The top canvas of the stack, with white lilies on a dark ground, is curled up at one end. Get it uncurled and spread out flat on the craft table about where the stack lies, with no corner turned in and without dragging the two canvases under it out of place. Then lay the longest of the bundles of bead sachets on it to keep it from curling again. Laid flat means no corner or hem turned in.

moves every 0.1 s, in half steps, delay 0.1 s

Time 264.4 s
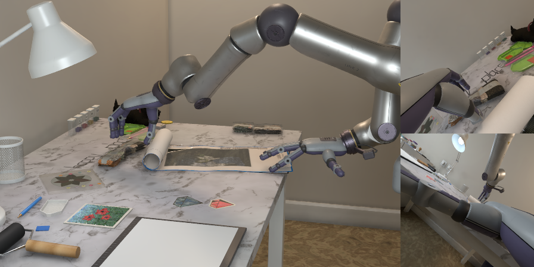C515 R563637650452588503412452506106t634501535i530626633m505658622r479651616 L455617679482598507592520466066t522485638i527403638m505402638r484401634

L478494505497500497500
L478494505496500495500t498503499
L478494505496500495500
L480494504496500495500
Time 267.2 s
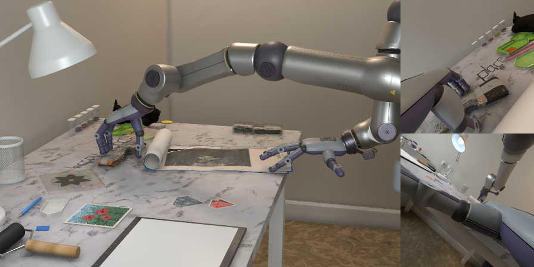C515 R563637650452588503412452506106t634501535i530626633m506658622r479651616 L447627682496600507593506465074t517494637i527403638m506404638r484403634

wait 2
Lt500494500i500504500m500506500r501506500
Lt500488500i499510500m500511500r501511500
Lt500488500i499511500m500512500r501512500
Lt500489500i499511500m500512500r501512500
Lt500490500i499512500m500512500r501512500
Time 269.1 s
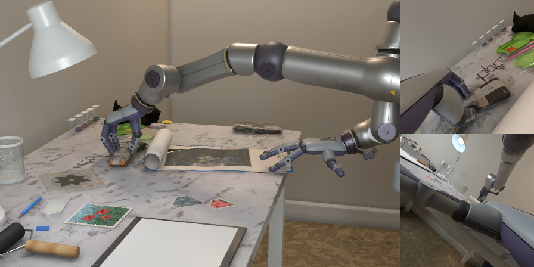C515 R563637650452588503412452506106t634501535i530626633m506658622r479651616 L447628682496600507593506464021t517469636i524433637m506430638r487433634

Lt500494499m500503499r500503500
Lt500496500i500502500r500503500
Lt499498500i500501500m500502500
Lt499498500
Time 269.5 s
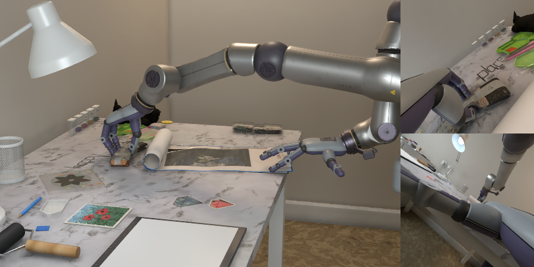C515 R563637650452588503412452506106t634501535i530626633m505658622r479651616 L447628682496600507593506464022t517470637i524433638m505431637r487435634

Li500502500r500503499
Lt499497500
Li500502500
Lm500502500
Lm500503500r500503500
hold
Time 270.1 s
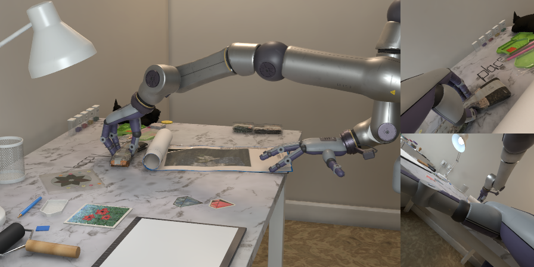C515 R563637650452588503412452506106t634501535i530626633m505658622r479651616 L447627682496600507593506464023t517472638i524432638m506432638r487436634

hold
Li500503499r500503499
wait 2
Li500502500
hold
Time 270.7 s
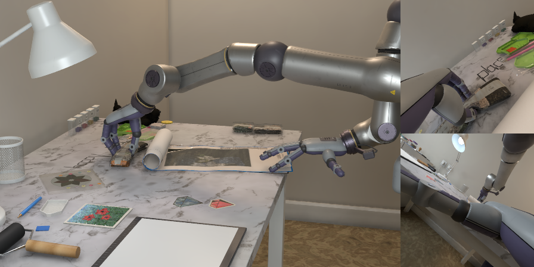C515 R563637650452588503412452506106t634501535i530626633m506658622r479651616 L447627682496600507593506464023t517472638i524433638m505432638r487437634

hold
Lm500502499
Li500503499
L500496500
L500474500
L501450502
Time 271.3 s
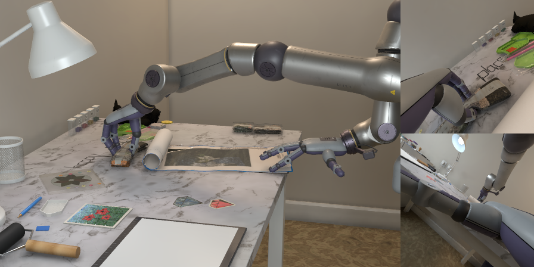C515 R563637650452588503412452506106t634501535i530626633m506658622r479651616 L447627682496600507593506465023t517472638i524433638m505433638r487437634

L506438501498498501500
L510438500496496501500
L519442498496496501500
L529450497497496500500
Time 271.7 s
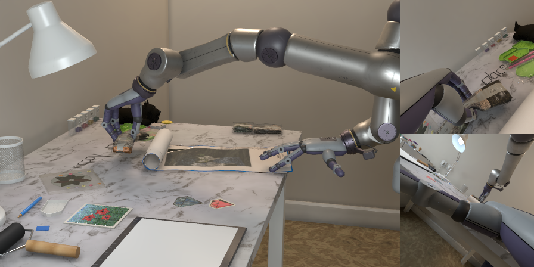C515 R563637650452588503412452506106t634501535i530626633m506658622r479651616 L449614682495600505594506466023t517472638i524434638m505433638r487438634

L542464497497494500500
L554478497497494500500
L561490496499494498500
L563494495499494498500
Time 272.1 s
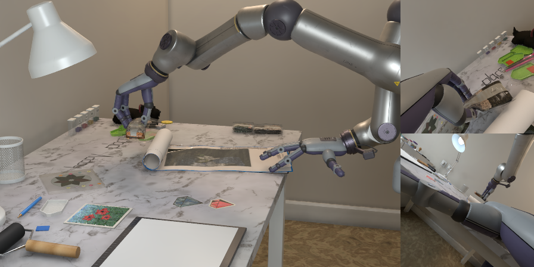C515 R563637650452588503412452506106t634501535i530626633m506658622r479651616 L458607681495600503595506470023t517472638i524434638m505433638r487438634

L564498496499494498500
L561502496500496497500
L563504495500496497500
L562504493500494497500
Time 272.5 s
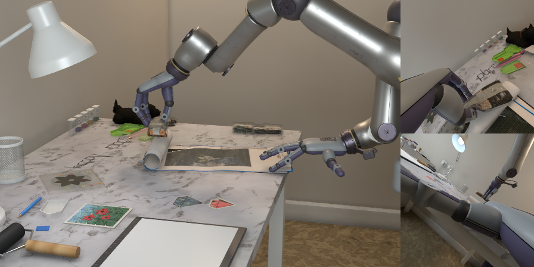C515 R563637650452588503412452506106t634501535i530625633m506658622r479651616 L472606680495600502596505474023t517472638i524434638m505433638r487438634

L560510495499494498500
L559514496499496498500
L552526497
L544532497
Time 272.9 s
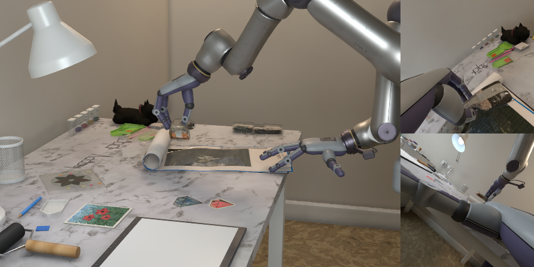C515 R563637650452588503412452506106t634501535i530625633m505658622r479651616 L485609679495600501597505477023t517472638i524434638m505433638r487438634

L526524497
hold
hold
hold
